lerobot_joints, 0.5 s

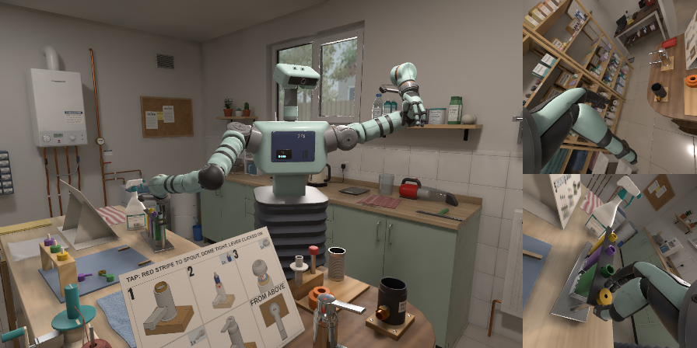R joints 64 23 133 113 -71 -63 67, 17 -572 143, 0 0 -100, -99 -13 0, 34, tips 12 16 104, 18 62 105, 3 63 105. L joints -7 104 50 118 137 -109 72, 319 368 560, 0 0 -100, -100 0 0, 81, tips 13 10 103, 18 -89 104, 3 -90 105. Torso joints 454. Base. Camera 1360 -245 571, -98 9 -17, 9 100 -1
{"right_j1.pos": 63.8, "right_j2.pos": 22.7, "right_j3.pos": 132.9, "right_j4.pos": 113.0, "right_j5.pos": -70.7, "right_j6.pos": -63.1, "right_j7.pos": 66.8, "right_grip.pos": 42, "right_thumb_x.pos": 12.3, "right_thumb_y.pos": 15.8, "right_thumb_z.pos": 104.2, "right_index_x.pos": 18.0, "right_index_y.pos": 62.1, "right_index_z.pos": 105.4, "right_middle_x.pos": 3.2, "right_middle_y.pos": 62.8, "right_middle_z.pos": 105.0, "left_j1.pos": -7.1, "left_j2.pos": 103.9, "left_j3.pos": 50.3, "left_j4.pos": 118.3, "left_j5.pos": 137.3, "left_j6.pos": -108.5, "left_j7.pos": 71.8, "left_grip.pos": 100, "left_thumb_x.pos": 12.7, "left_thumb_y.pos": 10.3, "left_thumb_z.pos": 103.3, "left_index_x.pos": 17.8, "left_index_y.pos": -89.0, "left_index_z.pos": 104.3, "left_middle_x.pos": 3.4, "left_middle_y.pos": -89.5, "left_middle_z.pos": 105.2, "t1.pos": 454.0, "forward.pos": 0.0, "left.pos": 0.0, "turn_left.pos": 0.0}

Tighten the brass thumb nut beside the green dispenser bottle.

{"right_j1.pos": 63.7, "right_j2.pos": 22.7, "right_j3.pos": 132.9, "right_j4.pos": 112.8, "right_j5.pos": -70.9, "right_j6.pos": -63.1, "right_j7.pos": 67.3, "right_grip.pos": 42, "right_thumb_x.pos": 12.5, "right_thumb_y.pos": 15.9, "right_thumb_z.pos": 104.0, "right_index_x.pos": 18.1, "right_index_y.pos": 61.7, "right_index_z.pos": 104.9, "right_middle_x.pos": 3.2, "right_middle_y.pos": 63.5, "right_middle_z.pos": 104.9, "left_j1.pos": -7.1, "left_j2.pos": 103.9, "left_j3.pos": 50.3, "left_j4.pos": 118.3, "left_j5.pos": 137.3, "left_j6.pos": -108.6, "left_j7.pos": 71.8, "left_grip.pos": 100, "left_thumb_x.pos": 12.7, "left_thumb_y.pos": 10.3, "left_thumb_z.pos": 103.3, "left_index_x.pos": 17.8, "left_index_y.pos": -89.0, "left_index_z.pos": 104.3, "left_middle_x.pos": 3.4, "left_middle_y.pos": -89.5, "left_middle_z.pos": 105.2, "t1.pos": 454.0, "forward.pos": 0.0, "left.pos": 0.0, "turn_left.pos": 0.0}
